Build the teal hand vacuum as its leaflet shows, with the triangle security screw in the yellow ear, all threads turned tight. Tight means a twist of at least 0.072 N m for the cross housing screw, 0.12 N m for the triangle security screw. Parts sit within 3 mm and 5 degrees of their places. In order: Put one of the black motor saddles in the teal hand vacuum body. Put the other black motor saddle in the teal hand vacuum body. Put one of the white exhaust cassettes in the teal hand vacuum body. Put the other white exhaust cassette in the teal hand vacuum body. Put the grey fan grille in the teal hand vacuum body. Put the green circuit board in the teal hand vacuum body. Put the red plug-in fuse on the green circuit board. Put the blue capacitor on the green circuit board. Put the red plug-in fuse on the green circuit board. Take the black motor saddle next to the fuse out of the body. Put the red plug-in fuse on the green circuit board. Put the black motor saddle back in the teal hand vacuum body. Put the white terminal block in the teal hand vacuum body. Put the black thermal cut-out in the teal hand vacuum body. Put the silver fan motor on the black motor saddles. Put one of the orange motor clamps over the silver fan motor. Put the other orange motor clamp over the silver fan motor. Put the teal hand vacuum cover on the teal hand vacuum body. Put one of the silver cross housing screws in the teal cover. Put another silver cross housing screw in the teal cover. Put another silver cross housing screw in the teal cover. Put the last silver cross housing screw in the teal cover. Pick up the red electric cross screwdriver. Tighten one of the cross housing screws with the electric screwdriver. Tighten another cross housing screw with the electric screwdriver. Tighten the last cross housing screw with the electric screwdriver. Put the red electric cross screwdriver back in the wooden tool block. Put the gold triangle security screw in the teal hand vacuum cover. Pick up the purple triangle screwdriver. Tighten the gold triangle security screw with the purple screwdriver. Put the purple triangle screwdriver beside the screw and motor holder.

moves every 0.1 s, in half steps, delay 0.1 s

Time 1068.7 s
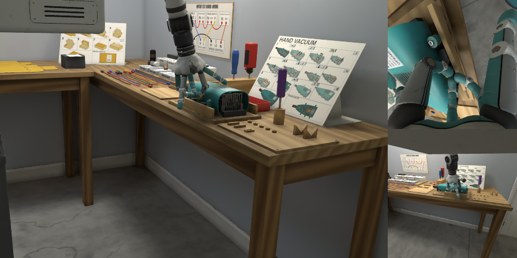C516 R504569589524596511431509572006t500489633i609465633m507509633r493509633l387463629e460423534

hold
hold
hold
hold
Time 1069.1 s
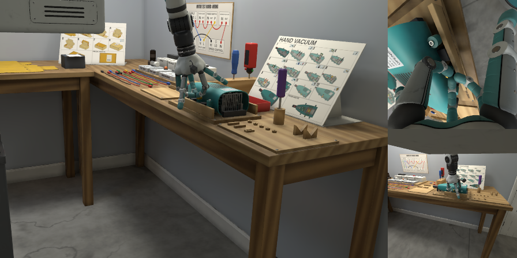C516 R504569589524596511431509572006t500489633i609465633m507509633r493509633l387463629e460423534

R500496500
hold
R501498498
R501498498
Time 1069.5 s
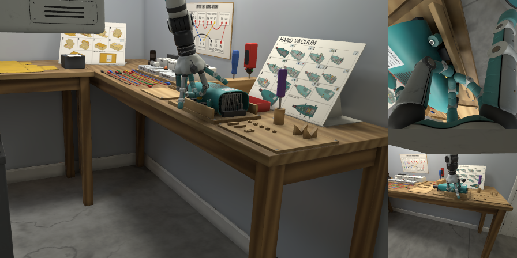C516 R504569590524596511431509572006t500489633i609465633m507509633r493509633l387463629e460423535

R501498498
R501498498
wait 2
R497494498
R493488496500502500500
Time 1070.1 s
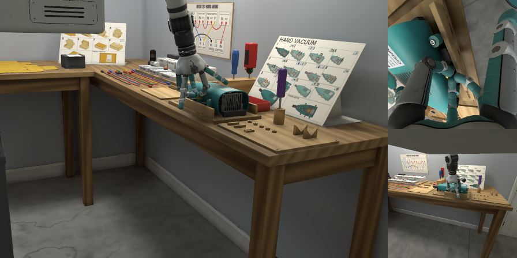C516 R505569590524596511431509572007t500489633i609465633m507509633r493509634l387463629e460423534

R494470494
R496456495
R498452496
R499458497
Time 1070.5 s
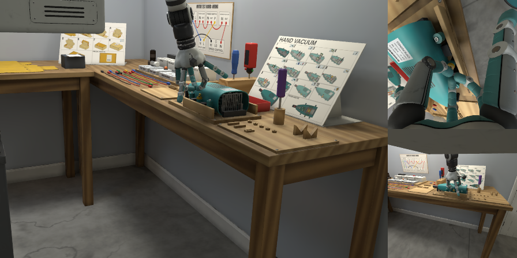C516 R504561589524596511431509572007t500489633i609465633m507509633r493509633l387463629e458417532

R501474498
hold
hold
Ri502499498l501500501
Rt500491507i499500501m505507507r495507507l504501504
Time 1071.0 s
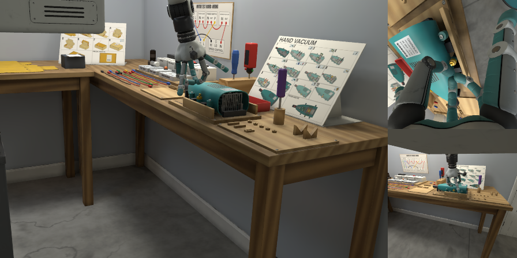C516 R504558590524596511431509572007t500489633i609465633m507509633r493509633l387463629e458416530

Rt500467517i491503507m517524515r483524515l513504510
Rt500441517i483506511m535549517r465549517l521507515
Rt500436508i479507512m539555508r461555508l524508514
Rt500450498m532544499r468544499l517506509
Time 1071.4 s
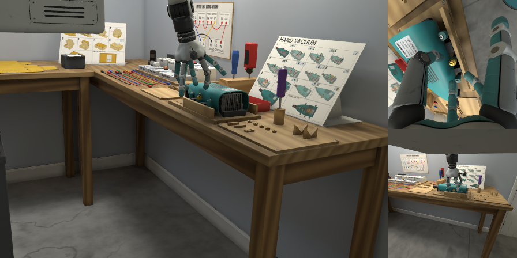C516 R504558590524596511431509572107t500437652i594469643m535549652r464549652l405469642e458416531

Rt500473495
hold
hold
hold
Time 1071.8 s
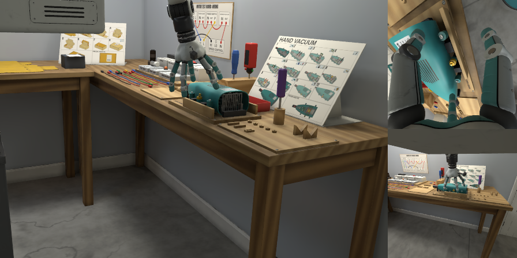C516 R504558590524596511431509572158t500410647i586472646m553572647r447572647l414472646e458416531

hold
R500476496t500505500i498501500m499499500r501499500l503501500
R506456494501500503500t500508500i494502500m497496500r503496500l506502500
R526448485t500511500i492503500m495493500r505493500l509503500
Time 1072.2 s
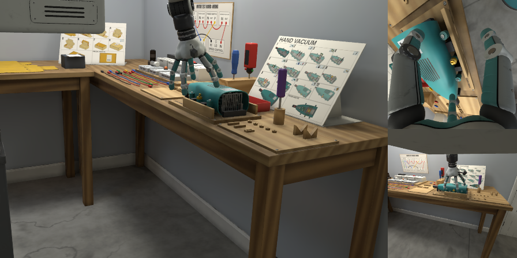C516 R504554589524597511431508572158t500414647i584473647m552571647r448571647l417473647e457413528

R550450477497500505500t500510500i490503500m494492500r506492500l510503500
R574450468496500507500t500508500i490503500m494492499r506492499l510503500
R589452463496500510500t500506500i490503500m494492499r506492499l510503500
R597454457495502511500t500504500i490503500m494492500r506492500l510503500
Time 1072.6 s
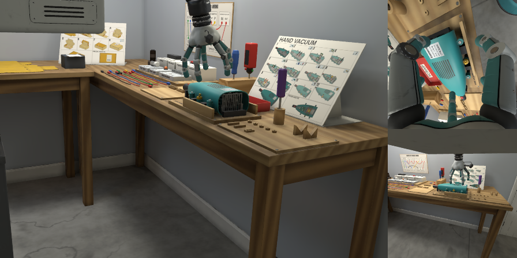C516 R519544583519598509431507572134t500425647i572477647m544561647r456561647l429477647e463409521

R603456455495502511500t500505500i489503500m494491500r506491500l511504500
R606460455495502511500t500505500i489504500m493491500r507491500l511504500
R606464455494502513500t500507500i489504500m493491500r507491500l512504500
R603468455494500513500t500507500i489504500m493491500r507491500l511504500
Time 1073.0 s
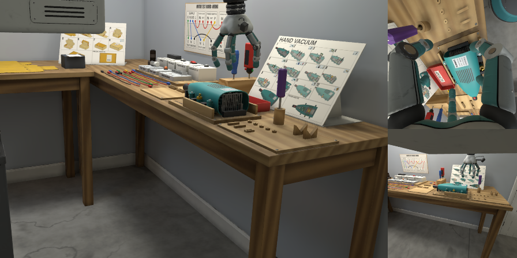C516 R542535574509599505432503573113t500432647i559481647m537551647r463551647l442481647e474414515

R597474457494500510500t500508500i489503500m493491500r507491500l512504500
R586480459496502507500t500508500i489503500m493490500r507490500l512503500
R576486465497502505500t500509500i489504500m493490500r507490500l512503500
R564494472497500505500t500509500i488504500m493490500r507490500l511503500
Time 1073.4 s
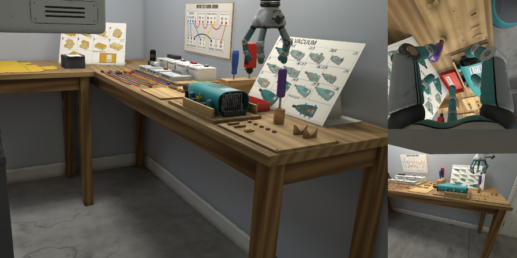C516 R561531565502600501432500573089t500441647i547485647m529540647r471540647l455485647e484423512

R552502476498500503500t500509500i488504500m493490500r507490500l511504500
R538510481499500502500t500510500i488504500m493490500r507490500l511504500
R522512488t500511500i495502500m494492500r506492500l505502500
R510508492t500512500i494502500m497496500r503496500l505502500
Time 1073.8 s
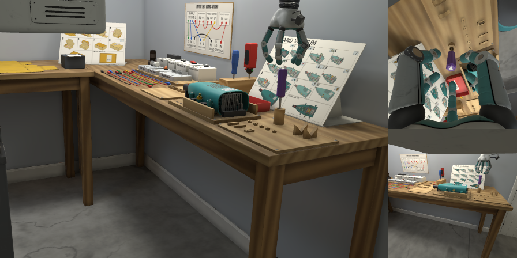C516 R570533562500600500432500573063t500453647i534489647m521529647r479529647l467489647e490432511

Rt500512500m498497500r502497500
hold
Rt500512496i483505493m489485493r511485493l517505493
R498500499500502500500t500502500i499500500m499499500r501499500l501500500
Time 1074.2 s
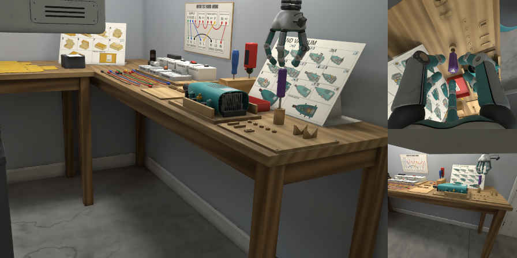C516 R571533562500600500432500573047t500466647i529491646m518525646r482525646l471491646e490432511

R495506504499512502500t500505498i495502498m497496498r503496498l505502498
R494518510497520501500t500499502i507498503m505507503r495507503l492498503
R495538509498518499500t500500501
R497556505498512499500l495498502
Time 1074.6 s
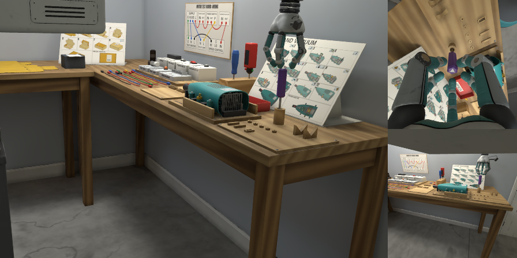C516 R570538564500600499440501580045t500469646i528491646m518524646r482524646l472491646e490436513

R498564499
R499564497
R499556497
R498546496
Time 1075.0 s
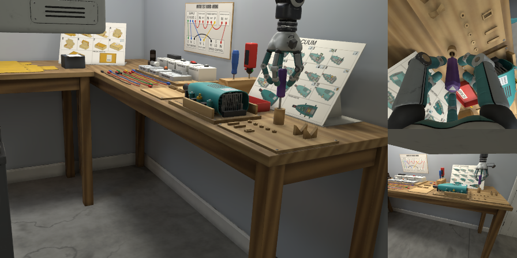C516 R570552564499600498442501581048t500468647i530490647m519526647r481526647l470490647e493445515

R499534497
R499522497
R498510496
R498502496
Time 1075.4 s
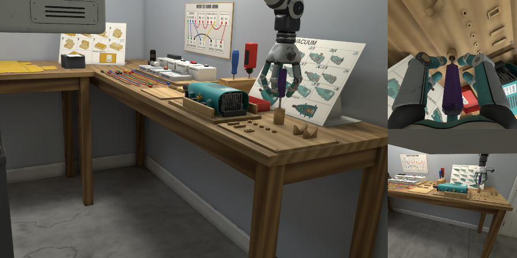C516 R570558564499600498442501581048t500468647i530490647m519526647r481526647l470490647e493449516

hold
hold
Rt500504500i496501500m498497500r502497500l504501500
Rt500508500i493502500m496494500r504494500l507502500
Rt500511500i490503500m494492500r506492500l510503500
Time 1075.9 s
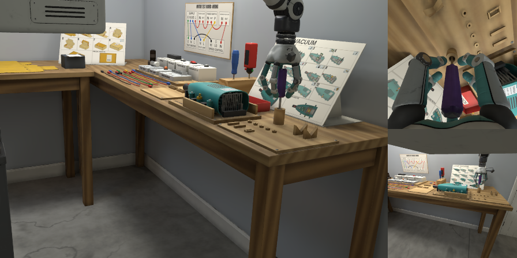C516 R570558564500600498442501581043t500471647i527491647m518524647r482524647l472491647e493448515

Rt500511500i489503500m493490500r507490500l511504500
Rt500506500i494502500m497495500r503495500l506502500
Rt500501499i499500499m497495499r504495499l505502499
Rt500507496i490503494m495493495r505493495l509503495
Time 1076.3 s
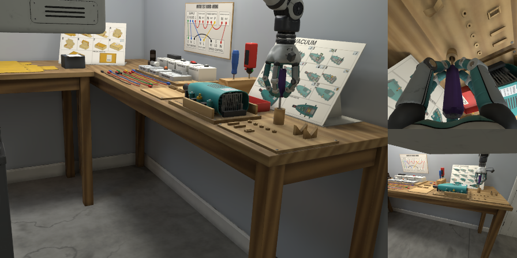C516 R570558564500600498442501581025t500479647i521494648m512516647r488516647l481494647e493448515

Rt500514492i480506488m489486489r511485489l517506489
Rt500520489i473508483m485480484r514481484l523508484
Rt500514493i481505490m491487491r509488492l515505491
Rt500512493i482503490r508489492
hold
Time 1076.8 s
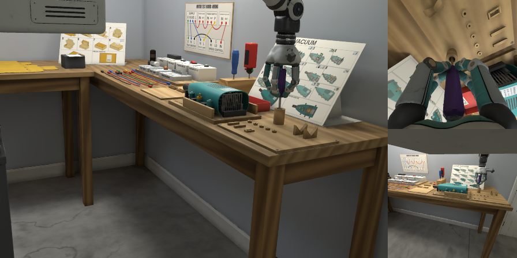C516 R570558564500600498442501581020t500481646i519495646m510514645r490513645l484495645e493449515

Ri481503490l514504492
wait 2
R499476497
R499452497
R498430499t500515492i478503487m491485490r510487490l517505489
R493416500t500516491i476504486m490483488r512485489l519506488
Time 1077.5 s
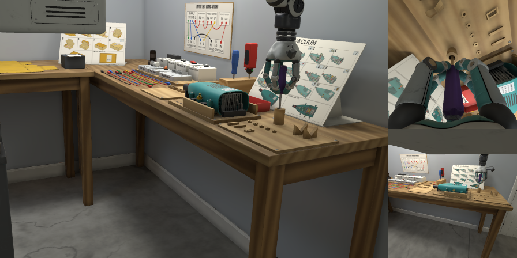C516 R570553564500600498442501581020t500481646i519495646m510514645r490513645l484495645e492443515

R470418510502494501500t500518489i474504483m488481486r513484486l521507485
R442428521502488501500t500518490r513484487l521506486
R420454531500484500500r512484487
R412466535500480500500i473504483r511484488
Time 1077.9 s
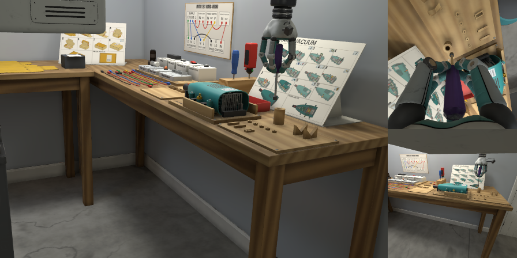C516 R561537568500600499437501578019t500481646i519495646m511514645r491513644l484495644e485428515

R408474535499478502500
R408476535501476503500
R407478537502476501500
R405482536502476501500
